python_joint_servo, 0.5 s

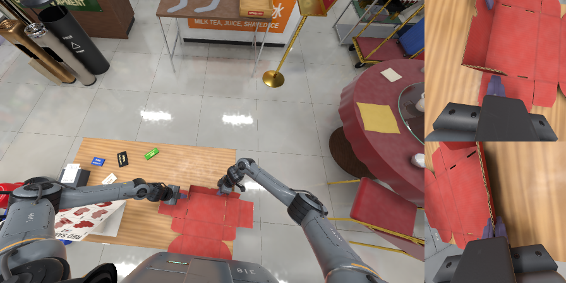R joints 28 18 -71 66 -68 -18 36, 252 -34 844, -41 32 -85, 90 -2 -44, 7. L joints 33 55 -101 102 -18 -11 19, 208 171 869, -3 -50 -87, -100 5 0, 0. Torso joints 662. Base. Head 6 69. Camera 216 6 1769, 36 4 -93, 10 -100 0
right.servo_j([0.497, 0.308, -1.237, 1.150, -1.189, -0.321, 0.620])
right.gripper.move(0.007)
left.servo_j([0.572, 0.962, -1.768, 1.779, -0.322, -0.198, 0.336])
left.gripper.move(0.000)
torso.move(0.662)
base.move(0.000, 0.000, 0.000)
head.move(0.099, 1.200)

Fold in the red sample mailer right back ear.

right.servo_j([0.472, 0.362, -1.210, 1.202, -1.157, -0.261, 0.558])
right.gripper.move(0.000)
left.servo_j([0.467, 1.144, -1.868, 1.842, -0.133, -0.129, 0.177])
torso.move(0.661)
base.move(0.000, 0.000, -0.001)
